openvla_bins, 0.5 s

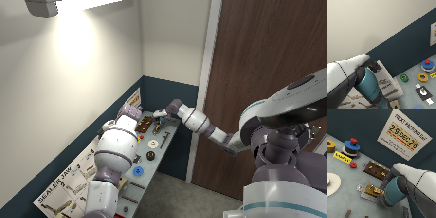R -39 125 1472, -5 78 62, -87 -34 35, 2, tips 21 43 153, 24 75 155, 9 56 79. L -252 167 993, -1 80 60, 94 21 -26, 119, tips 21 13 152, 30 -130 154, 6 -130 154. Base. Camera 1884, 1 -80 -60

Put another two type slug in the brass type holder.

128 128 128 128 128 128 27 128 122 128 127 133 128 128 128 134 128 128 128 128 128 128 255 128 128 128 128 128 128 128 128 128 128 128 128
